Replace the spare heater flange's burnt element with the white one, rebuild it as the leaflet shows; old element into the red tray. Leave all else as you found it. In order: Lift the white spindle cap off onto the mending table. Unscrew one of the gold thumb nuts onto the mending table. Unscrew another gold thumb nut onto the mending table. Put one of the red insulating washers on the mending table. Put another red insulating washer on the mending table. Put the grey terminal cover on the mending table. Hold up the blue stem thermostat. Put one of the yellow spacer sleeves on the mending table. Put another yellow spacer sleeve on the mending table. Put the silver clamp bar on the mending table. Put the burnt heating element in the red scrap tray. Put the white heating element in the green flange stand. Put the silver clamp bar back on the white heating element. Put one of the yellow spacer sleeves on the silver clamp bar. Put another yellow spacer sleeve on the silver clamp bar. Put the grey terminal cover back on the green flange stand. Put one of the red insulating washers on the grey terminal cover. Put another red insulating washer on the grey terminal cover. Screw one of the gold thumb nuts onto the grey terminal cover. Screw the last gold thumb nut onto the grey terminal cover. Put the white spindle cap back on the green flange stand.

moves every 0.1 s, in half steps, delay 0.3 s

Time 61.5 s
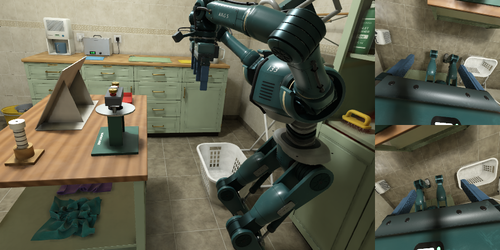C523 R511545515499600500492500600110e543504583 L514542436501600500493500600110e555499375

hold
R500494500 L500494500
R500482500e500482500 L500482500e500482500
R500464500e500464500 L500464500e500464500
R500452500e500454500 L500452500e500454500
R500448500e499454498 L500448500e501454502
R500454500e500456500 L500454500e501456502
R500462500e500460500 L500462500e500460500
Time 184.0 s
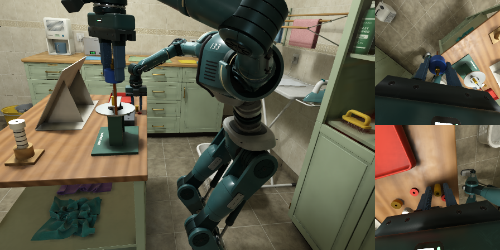C523 R436609555500600500598500519029e493528597 L462528380500600500427500568039e526494350

R499410477
R500408460
R499414444500500500500
R500420433e465470477
R501430424
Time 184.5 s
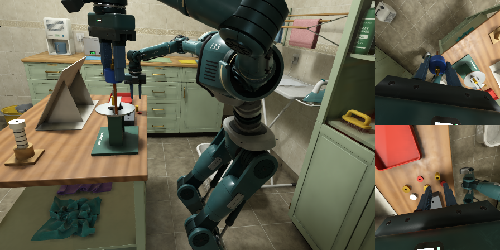C523 R436588550500600500598500519029e493524598 L462528380500600500427500568039e526494350

R499436418
R500444414
R500448410
R499452406
R499454404
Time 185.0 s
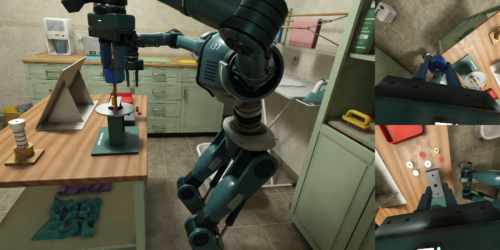C523 R436569529500600500598500519029e482517589 L462528380500600500427500568039e526494350

R501460403
R501464403e453470425
R500466401e458468421
R499468399e463470417
R501472397
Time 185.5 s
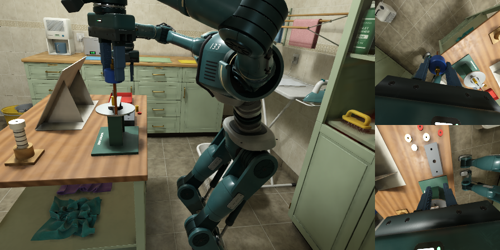C523 R436557503500600500598500519029e467509571 L462528380500600500427500568039e526494350

R501476399
R499480399
R499484399
R499488399
R500494408
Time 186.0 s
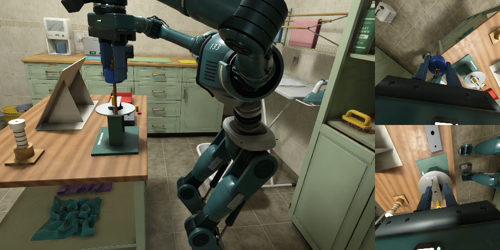C523 R436549476500600500598500519029e459503547 L462528380500600500427500568039e526494350

R500504435
R500510462
R499508484
R499504496
hold
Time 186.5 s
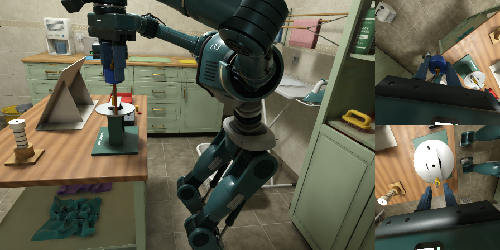C523 R437549455500600500598500519029e457503527 L462528380500600500427500568039e526494350

hold
hold
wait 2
R500514500
R502532499
R503556501
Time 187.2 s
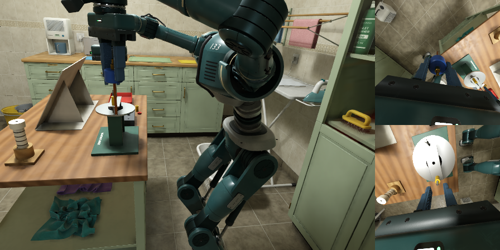C523 R437549455500600500598500519029e457503527 L462528380500600500427500568039e526494350

R501570502
R500564500
R500540500
R502520499
hold
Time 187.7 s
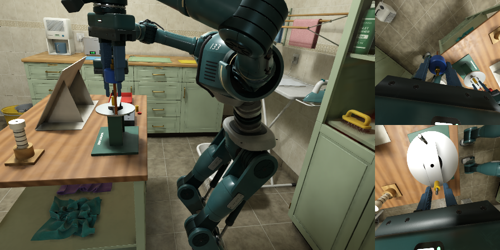C523 R437563455500600500598500519029e455510528 L462528380500600500427500568039e526494350

hold
R500498500500498500471
hold
hold
hold
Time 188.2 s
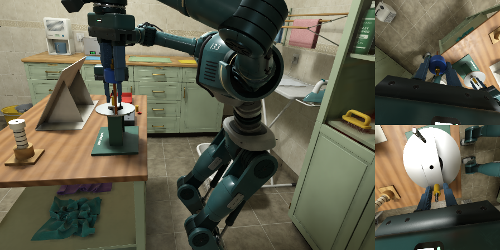C523 R437566455500600500598500519029e455511528 L462528380500600500427500568039e526494350

hold
R502500499
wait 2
R502486499
R500470500
R500452500
